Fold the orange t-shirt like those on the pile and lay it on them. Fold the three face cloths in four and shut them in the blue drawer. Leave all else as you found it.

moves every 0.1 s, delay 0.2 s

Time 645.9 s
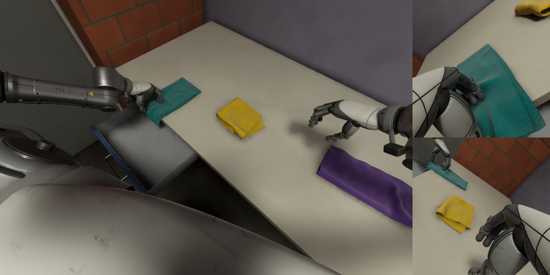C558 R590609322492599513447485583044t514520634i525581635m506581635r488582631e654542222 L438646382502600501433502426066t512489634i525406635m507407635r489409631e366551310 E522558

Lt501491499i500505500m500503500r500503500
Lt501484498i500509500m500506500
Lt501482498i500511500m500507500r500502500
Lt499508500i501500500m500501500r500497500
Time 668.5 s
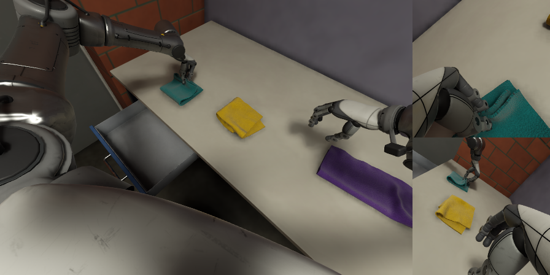C558 R590609322491599513447484583044t514520634i525581635m506581635r488582631e653542221 L477639416481596481432473432002t516463636i525444636m507444637r489449632e414547349 E522558

L507499505t503472489
L505499504t503472490
L504499503t503473490
L503499502t503478492i497511495m500506496r500497500
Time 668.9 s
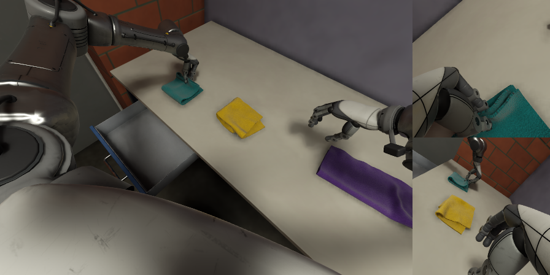C558 R590609322491599513447484583044t514520634i525581635m506581635r488582631e653543221 L479640419481596481432473432002t516463636i525444636m506444637r489449632e418547351 E522558

L503498501t502485496i499505498m500503498r500496500
L503497501t501495499i500496500m500496499r500492500
L503498501500500500500t501494499i500500499m500499499r500495500
L503499501t501497499i499496499m500497499r500494500
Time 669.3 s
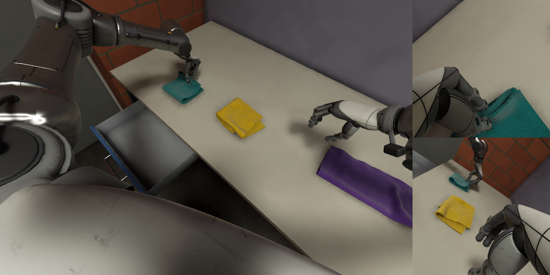C558 R590609322491599513447484583044t514520634i525581635m506581635r488582631e653542221 L481640420481596481432473432003t516462636i525443636m506443637r489446632e420548351 E522558

L503499501t501495498i499501498m500501498r500499500
L502498502t500499498i499498498m500498498r500496500
L502498502t500498498i499500498m500500498r500499500
L502498502t500502499i499497499m500496499r500496500
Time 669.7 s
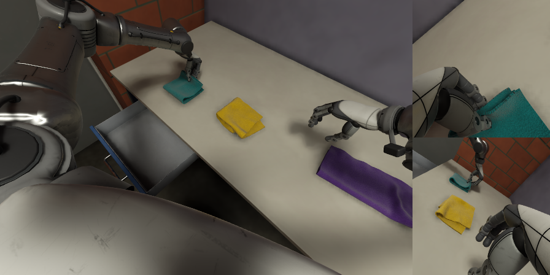C558 R590609322491599513447484583044t514520634i525581635m506581635r488582631e653542221 L482639421481596481432473432005t517460635i525438636m506439636r489440631e422548352 E522558

L503499501t500503499i500496499m500496499r500497500
L502499501t499507500i500493500m500493500r500493500
L502499501t498509500i501492501m500493501r500491500
Lt498510501i500492501m500491501r500490500
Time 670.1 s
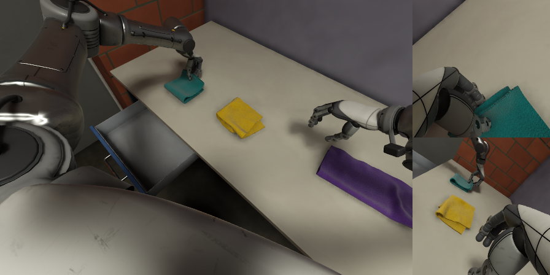C558 R590609322491599513447484583044t514520634i525581635m506581635r488582631e653542221 L483639422481596481431473432012t517462633i524435634m506434634r489436631e424549352 E522558

Lt498511501i500491501m500491501r500489500
Lt498510501i500491501m500490501r500490500
Lt499507500m500493500r500493500
hold
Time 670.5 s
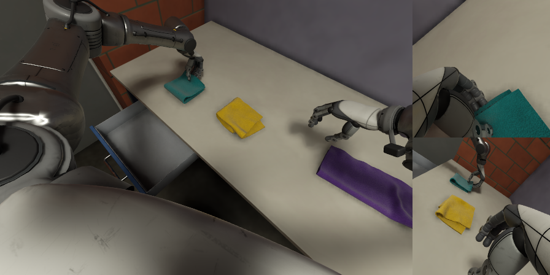C558 R589609322491599513447484583044t514520634i525581635m506581635r488582631e653542221 L484639422481596481432473432035t514475634i524424635m506423635r489423632e424549352 E522558

hold
hold
L502496501
L503492503501500499500t500501500i500499500r500499500
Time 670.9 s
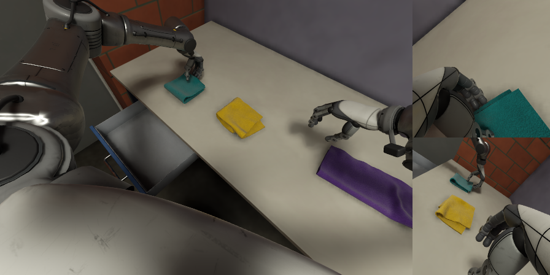C558 R590609322491599513447484583044t514520634i525581635m506581635r488582631e653542221 L484639422481596481432473432045t514480634i525419636m506418635r489418632e424549352 E522558

L503487502502500498500t500503500i500497500m500498500r500498500
L499483499504500497500t500501500i500499500m500499500r500499500
L491479491506500494500t500502500i500497500m500498500r500498500
L482478483508500492500t500502500
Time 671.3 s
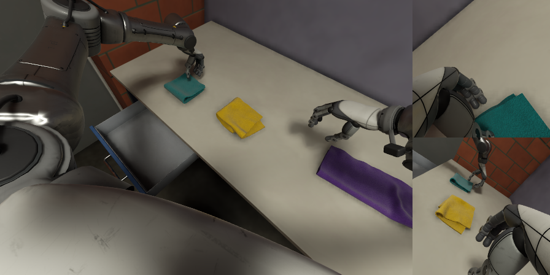C558 R589609321491599513447484583044t514520634i525581635m506581635r488582631e653542221 L485635424483597484431477432048t513481634i525417636m506417635r489417631e422547352 E522558

L474486476509500490500e450489479
L470496471509500489500e448496474
L468503468509500489500e448505470
L468506468509500489500
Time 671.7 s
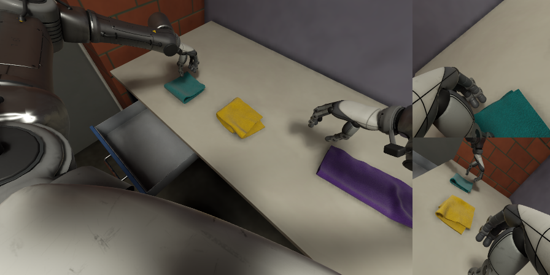C558 R590609322491599513447484583044t514520634i525581635m506581635r488582631e653542221 L476629416496600497429495430051t513483634i525415636m506416635r489415631e401542343 E522558

L474509473508500490500
L481514479506500492500
L488520486504501495500
L493524491503501497500
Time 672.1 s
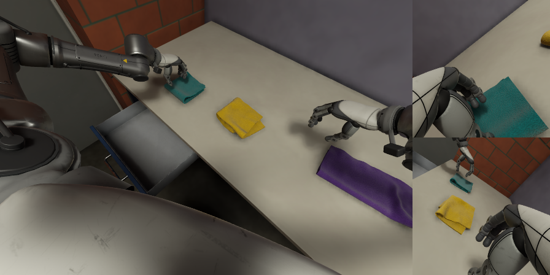C558 R590609322491599513447484583044t514520634i525581635m506581635r488582631e654543222 L466632406509599509430513430052t513483634i525415636m506416635r489415631e383549330 E522558

L497522495502500498500
L498518497
L499514498
L500511499
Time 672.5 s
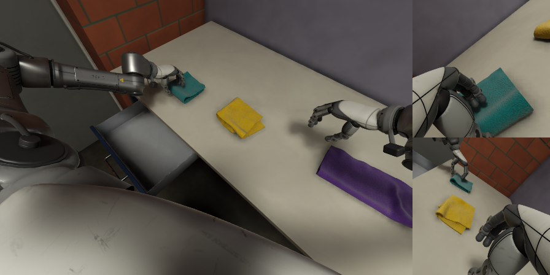C558 R590609322491599513447484583044t514520634i525581635m506581635r488582631e654543222 L464641403512598512430517431052t513483634i525415636m506416635r489415631e381559326 E522558

L500508499
L500505499
hold
hold
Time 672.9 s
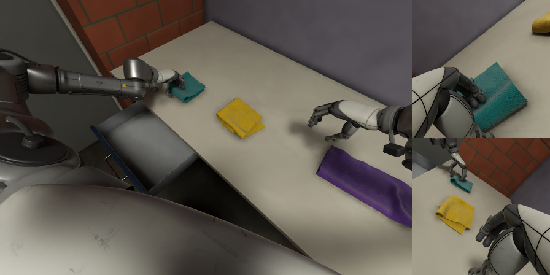C558 R590609322491599513447484583044t514520634i525581635m506581635r488582631e654543222 L464645403513598512430518431052t513483634i525415636m506416635r489415631e381562326 E522558

hold
Lt500498500i500503499m500501500r500502500
R500499499 L501500500t500496499r500504500
Lt501489499i500506499m500502500r500506500
L501499500t500498500i500502500r500502500
Lt500498501i500504501m500504501r500503500
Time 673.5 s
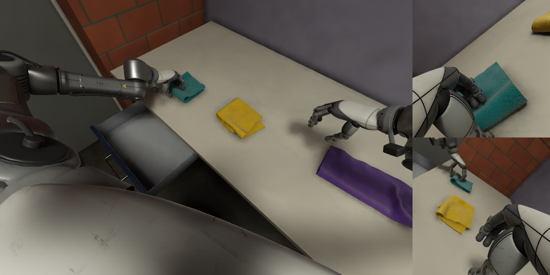C558 R590609322491599513447484583044t514520634i525581635m506581635r488582631e653543222 L464645404513598513430518431045t514479633i525417635m506418635r489419632e381563326 E522558

L501500500t500498501i500504501m500504501r500504500
Li500504500m500504500
Lt501495500i500506500m500505500r500505500
L501501499i500506500m500505500
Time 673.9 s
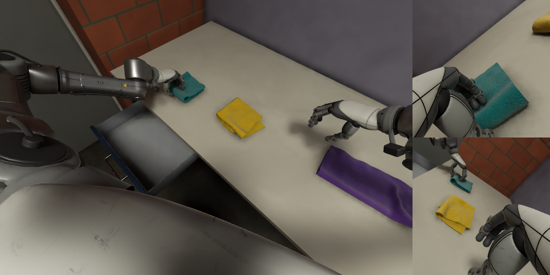C558 R590609322491599513447484583044t514520634i525581635m506581635r488582631e654543222 L465645404513598513430518431038t514475634i525421636m506421635r489423632e382563327 E522558

L501501500t501495500i500506500m500505500r500505500
Li500506500m500506500
L500501500t501493498i500506498m500503499r500505500
L501501500t501485496i499511497m500505498r500506500
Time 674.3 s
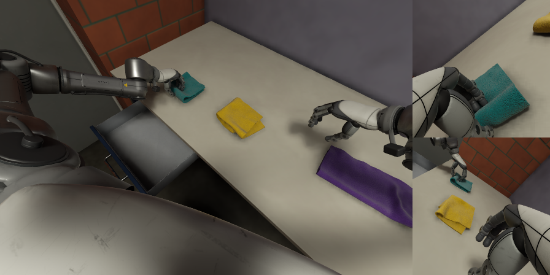C558 R590609322491599513447484583044t514520634i525581635m506581635r488582631e654543222 L465645405513598513430518431031t515472634i525425636m506425636r489427632e382563327 E522558

Lt502479493i499514496m500507497
Lt501483495m500506499
L500500499t500488496
L501500500t500489496r500502499
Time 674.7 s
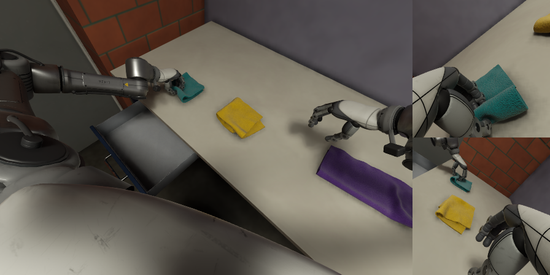C558 R590609322491599513447484583044t514520634i525581635m506581635r488582631e653543222 L465645405513598513430518431012t517460631i525433634m507430634r489432632e383563327 E522558

L501501500t500488496i499509497m500505499r500503499
L501501500t500488496
Lt500487496i498509498r500503500
Lt501487496i498509498
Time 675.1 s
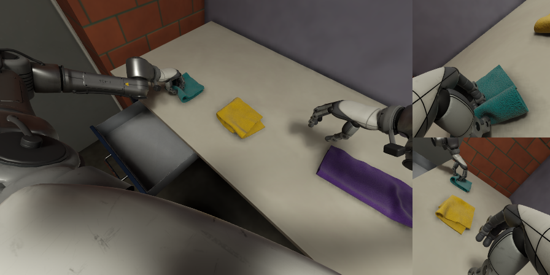C558 R590609322491599513447484583044t514520634i525581635m506581635r488582631e654543222 L466645406513598513430518431011t517460632i525434634m507432634r489433631e383563328 E522558

Lt501487496m500504499
L500501500t501486496i499510497m500505499r500503500
Lt501486495
L500501499t501485495i499511497r500503499
Lt501485494m499506498r500503499
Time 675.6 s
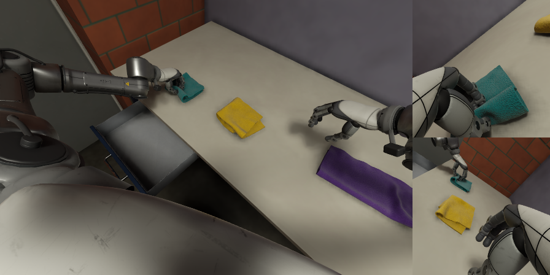C558 R590609322491599513447484583044t514520634i525581635m506581635r488582631e654543222 L466645406513598513430518431010t517460633i524435635m507433635r489435632e383563328 E522558

Lt501485494
Lt501484494i499511496
Lt501484494r500503500
Lt501484494
Lt501484494
Lt501484494
L498501498t501484494
L496499496t501484494
L493498492t501484494
L489496489t501484494
